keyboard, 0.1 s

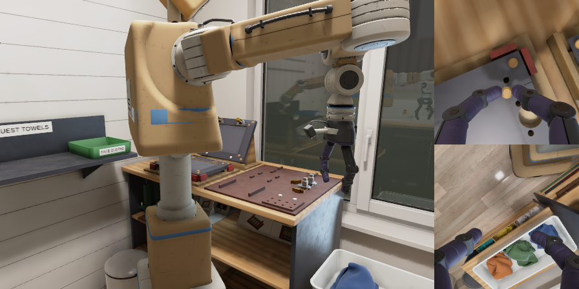R 281 218 652, 0 100 0, -17 0 99, 61, tips 0 -39 146, 0 38 147. L -184 367 1674, -18 93 33, 88 0 48, 10, tips 0 14 146, 0 -13 146. Base. Camera 1310, 0 19 98, 100 0 0

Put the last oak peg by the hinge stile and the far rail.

R> x1 L> a2 f1 w3 x10
